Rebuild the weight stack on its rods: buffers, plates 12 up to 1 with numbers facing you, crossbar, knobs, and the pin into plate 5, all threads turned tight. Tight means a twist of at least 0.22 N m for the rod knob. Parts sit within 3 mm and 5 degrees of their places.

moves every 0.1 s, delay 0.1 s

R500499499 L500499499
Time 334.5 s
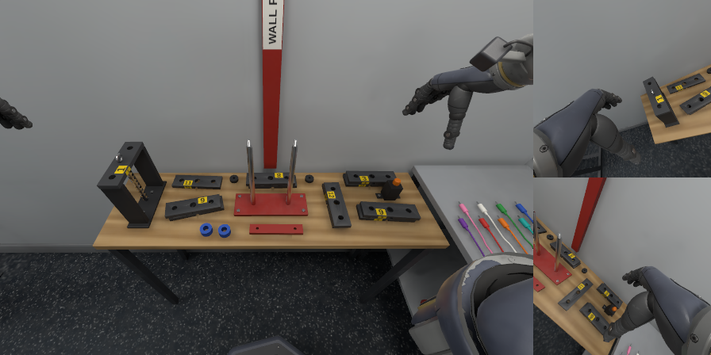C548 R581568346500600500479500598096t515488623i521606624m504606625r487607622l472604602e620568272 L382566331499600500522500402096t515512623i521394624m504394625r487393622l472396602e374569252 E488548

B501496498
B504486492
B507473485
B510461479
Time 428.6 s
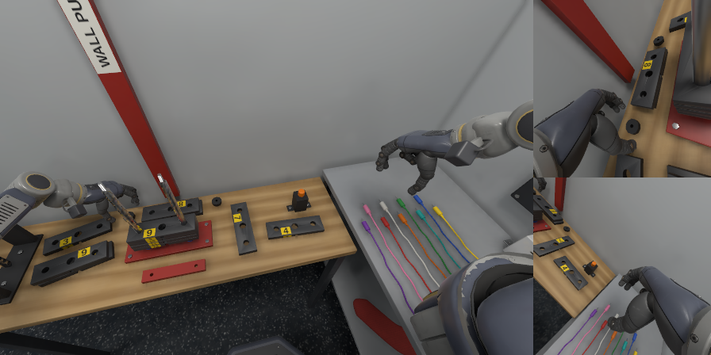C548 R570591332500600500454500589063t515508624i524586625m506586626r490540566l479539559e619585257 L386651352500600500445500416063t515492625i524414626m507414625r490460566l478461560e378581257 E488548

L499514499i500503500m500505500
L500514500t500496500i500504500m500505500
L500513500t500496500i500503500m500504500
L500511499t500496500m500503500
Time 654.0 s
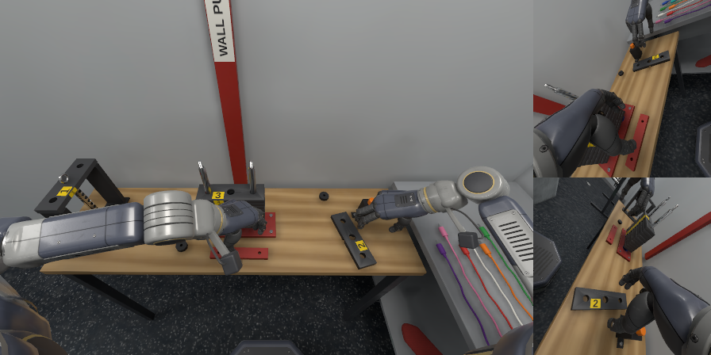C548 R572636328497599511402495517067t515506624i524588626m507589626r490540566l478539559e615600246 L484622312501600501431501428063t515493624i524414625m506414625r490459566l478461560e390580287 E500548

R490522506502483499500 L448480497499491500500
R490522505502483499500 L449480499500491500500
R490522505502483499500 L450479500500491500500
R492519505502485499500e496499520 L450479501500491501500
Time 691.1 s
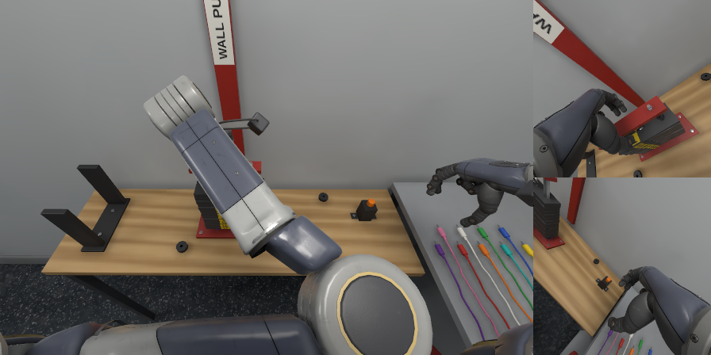C548 R590593315499600500474500597063t515507624i524586625m507586625r490540566l479539560e621586231 L474592345499600501498501400046t514484624i523423626m506423625r490459564l479461558e519560261 E500548

L484482481500495500500l500500501e501491495
L475491471500491500500r500501501e502497491
L467502465500487500500e503503489
L464515466500485500500
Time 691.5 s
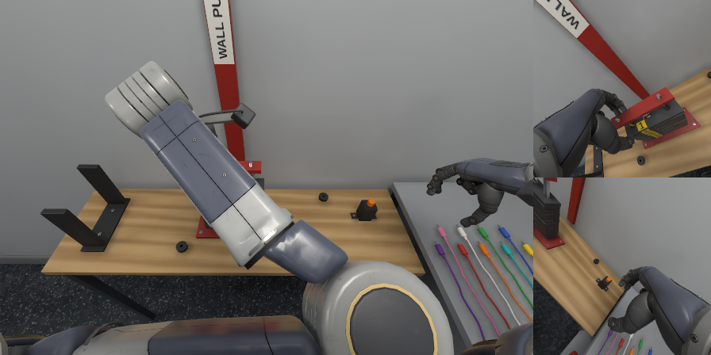C548 R590593315499600500474500597063t515507624i524586625m507586625r490540566l479539560e621586231 L464586334499600501512501401046t514484624i523423626m506423625r490460566l479461560e519557258 E500548

L465526471500485500500
L469536479499484500500
L473543487499485500500e499526499
L477547493500486500500
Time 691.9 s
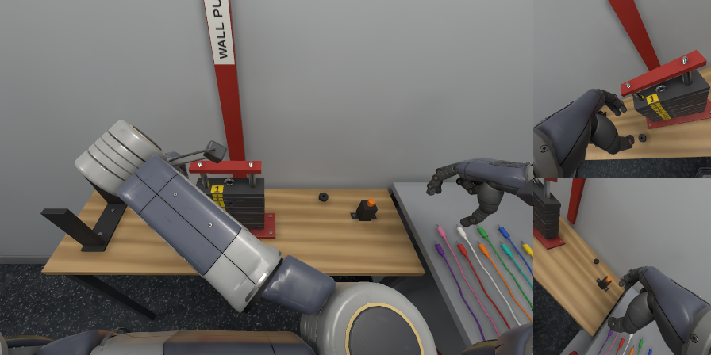C548 R590593315499600500474500597063t515507624i524586625m507586625r490540566l479539560e621586231 L452599325499600500532500405046t514484624i523423626m506423625r490460566l479461560e520564257 E500548

L480548496500487500500
L482549499500488500500
L484550502500488500500e494526499
L485551503500488500500e493522500
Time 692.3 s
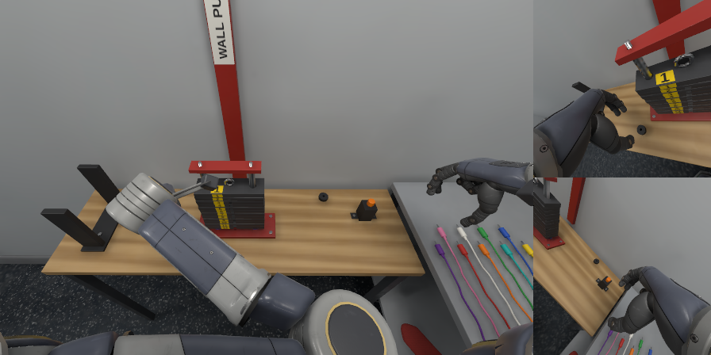C548 R590593315499600500474500597063t515507624i524586625m507586625r490540566l479539560e621586231 L443624324499600500552500415046t514484624i523423626m506423625r490460566l479461560e517580257 E500548

L485551503500488500500e493522501
L485549503500489500500e492521503
L487545502500490500500e492518504
L490535501501492500500e493512504
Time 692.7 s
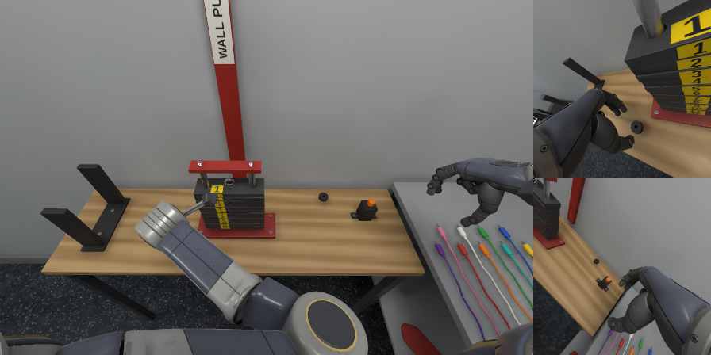C548 R590593315499600500474500597063t515507624i524586625m507586625r490540566l479539560e621586231 L437643326499600499564500424046t514484624i523423626m506423625r490460566l479461560e515587258 E500548

L493523501501495500500
L496511500500497500500
hold
hold
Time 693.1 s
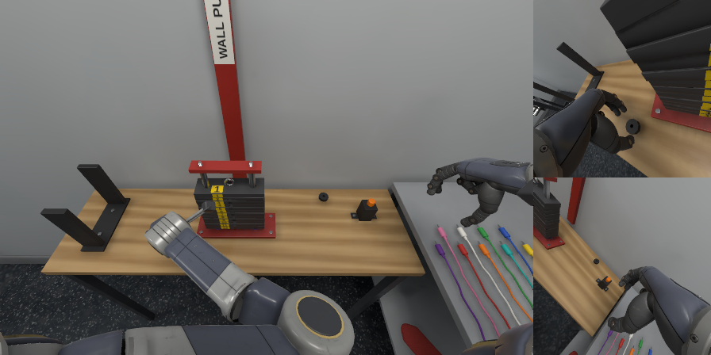C548 R590593315499600500474500597063t515507624i524586625m507586625r490540566l479539560e621586231 L435652326499600500570500428046t514484624i523423626m506423625r490460566l479461560e513591260 E500548

hold
hold
L499506499
L499512498
L499514499
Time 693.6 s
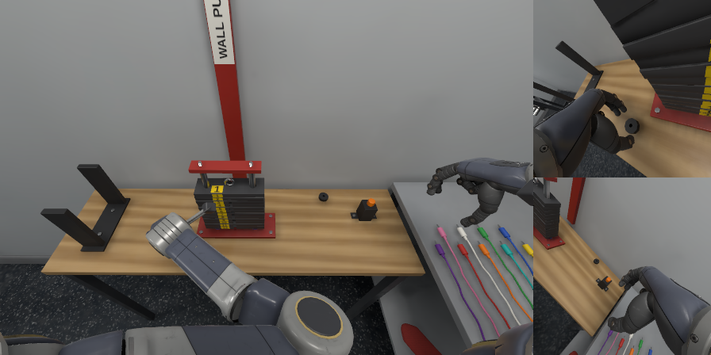C548 R590593315499600500474500597063t515507624i524586625m507586625r490540566l479539560e621586231 L435654326499600499570500428046t514484624i523423626m506423625r490460566l479461560e512592259 E500548

L499514499
L499513499
L499511499
L499506499
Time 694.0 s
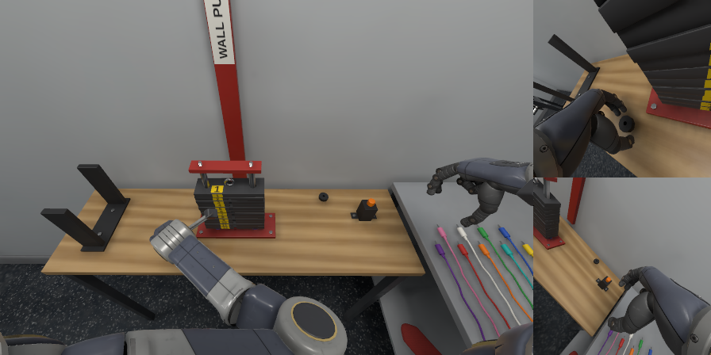C548 R590593315499600500474500597063t515507624i524586625m507586625r490540566l479539560e621586231 L435661326499600499570500428046t514484624i523423626m506423625r490460566l479461560e511595258 E500548

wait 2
L499500499
Lt501495500i500505500m500504500
Lt501488500i500512500m500511500
Lt500488500i500513500m500511500
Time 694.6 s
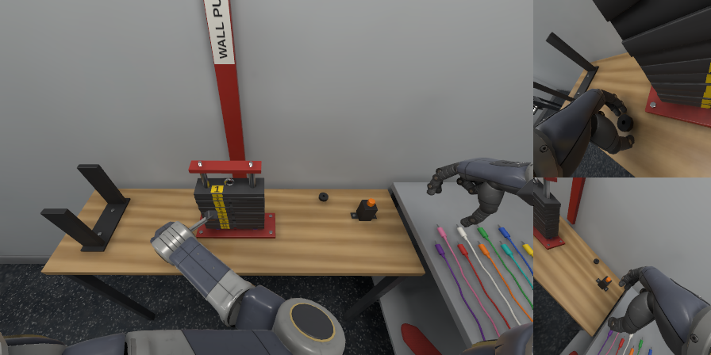C548 R590593315499600500474500597063t515507624i524586625m507586625r490540566l479539560e621586231 L435661326499600500570500428041t515482624i523426626m506425625r490460566l479461560e511596258 E500548

Lt500489500m500512500
Lt500502500i500501499m500505500
Lt501494498i499505498m500501499
Lt501484496i499509498m500503498r500500498l500500498
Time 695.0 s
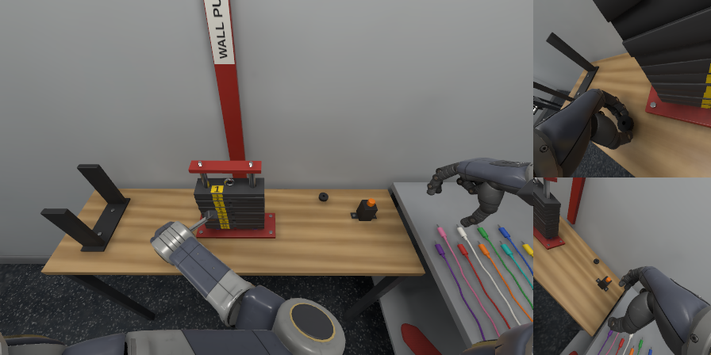C548 R590593315499600500474500597063t515507624i524586625m507586625r490540566l479539560e621586231 L435661326499600500570500428028t515477625i524434626m506435626r490460566l479461560e511596258 E500548

Lt502481495i499509498m500504497r500500497l501500497
L499498499m500506497r500500497
L499492499t502482495i498512497m500508497r500500497l501499497
L500484500r500500497
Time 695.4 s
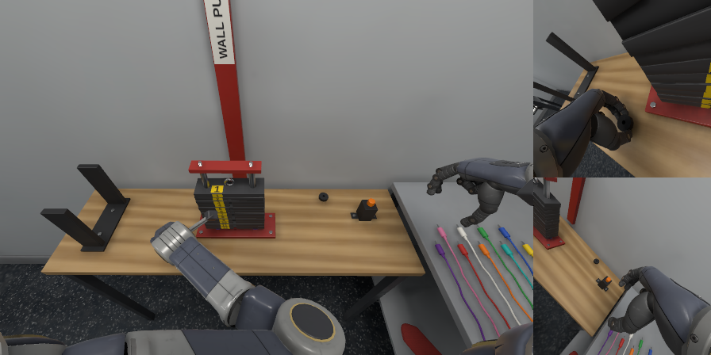C548 R590593315499600500474500597063t515507624i524586625m507586625r490540566l479539560e621586231 L435661326499600500570500428025t515474624i524434626m506434625r490460563l479461557e511596258 E500548

L502472499500501500500t502482495r500500497l500500498
L505460499t502481495r500500497l500500498
L510453499500502500500l500500498
L514450499500503500500t502479494i498513496m500508497r500499497l500499498
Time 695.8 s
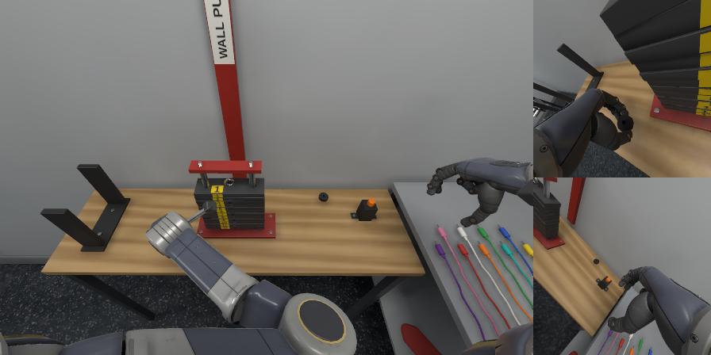C548 R590593315499600500474500597063t515507624i524586625m507586625r490540566l479539560e621586231 L437646326499600500569500428024t515474624i524434626m506435625r490460559l479460554e515586258 E500548

L515448499500504500500t503477493i498514496m500509497l500499498e511466495
L515448499500504499500e510465495
L514449499500503500500r499499499l500499499e507469493
L515449500500503500500e506470491
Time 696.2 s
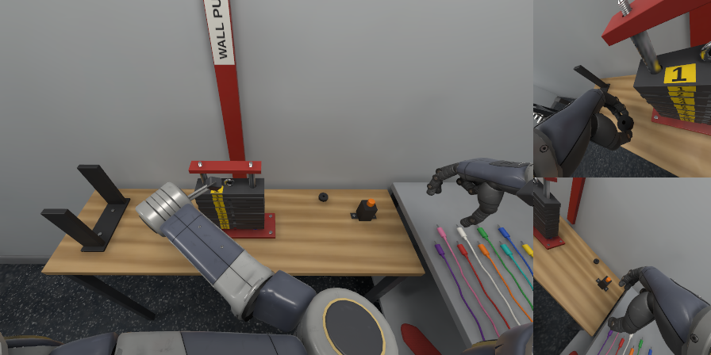C548 R590593315499600500474500597063t515507624i524586625m507586625r490540566l479539560e621586231 L444623326500600500565500424024t515474624i524434626m507435625r490459557l478459551e519572255 E500548

L516448500500503500500e503471492
Re500501500 L515449501500503500500r500498499e503474493
Re500501501 L516453510500504500500e501477500
Re500500501 L517458521500504500500e498489512
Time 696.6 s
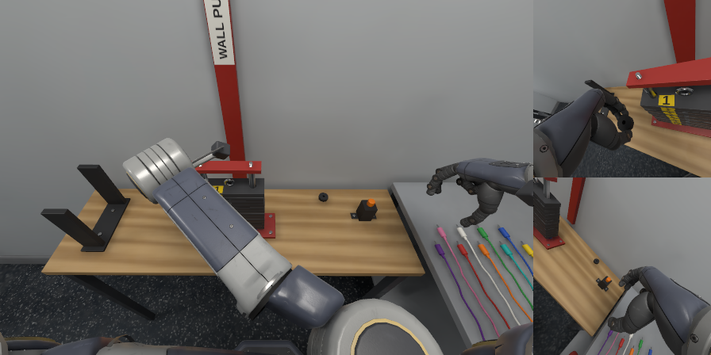C548 R590593315499600500474500597063t515507624i524586625m507586625r490540566l479539560e621586231 L451601327499600500561500421024t515474624i524434626m507435625r490458556l478458551e520560253 E500548

L516467533500504500500e495498524
L514478539500503500500e493498529
L511487533500502499500
L507492521500502499500
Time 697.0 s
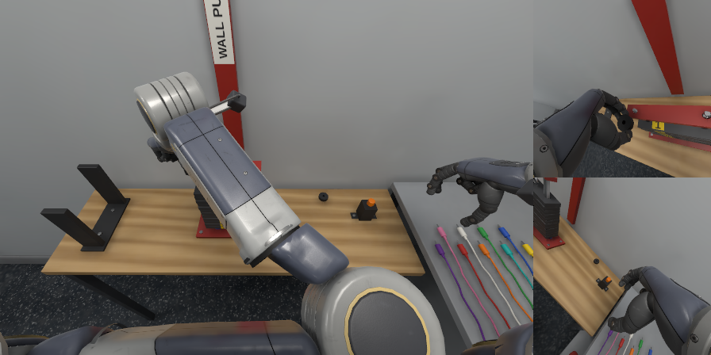C548 R590593315499600500474500597063t515507624i524586625m507586625r490540566l479539560e621586231 L458588342499600499557500418024t515474624i524434626m507435625r490457556l478458551e518559263 E500548

L503496509
L500498502
hold
hold
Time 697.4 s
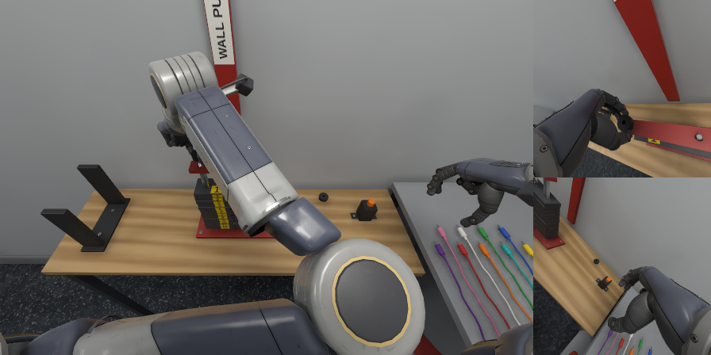C548 R590593315499600500474500597063t515507624i524586625m507586625r490540566l479539560e621586231 L460586346500600499556500417024t515474624i524434626m507435625r490457556l478458551e518558265 E500548

hold
hold
L498501497502500498500
L498502495503500497500
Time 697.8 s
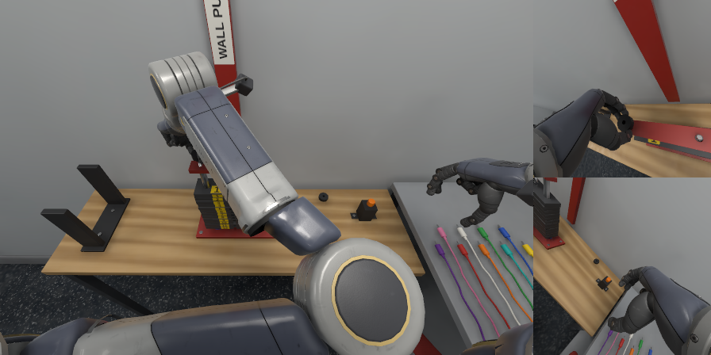C548 R590593315499600500474500597063t515507624i524586625m507586625r490540566l479539560e621586231 L460586346500600500556500417024t515474624i524434626m507435625r490457556l478458551e518558264 E500548

L498503496
L499504498500500499500
L499505499
L498506499
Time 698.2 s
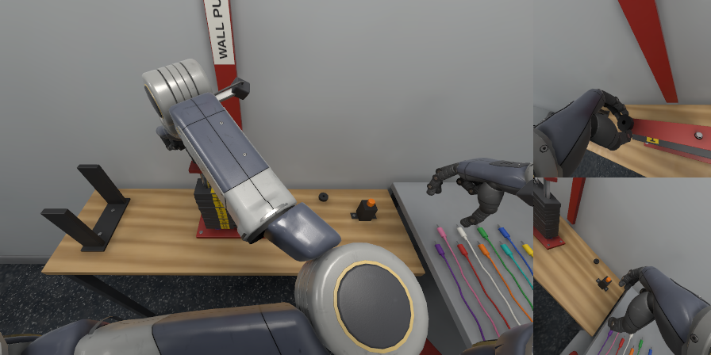C548 R590593315499600500474500597063t515507624i524586625m507586625r490540566l479539560e621586231 L460588345503600502556500417024t515474624i524434626m507435625r490457556l478458551e518559264 E500548

hold
hold
hold
L499502499500507500500t504473491i498516495m499511496
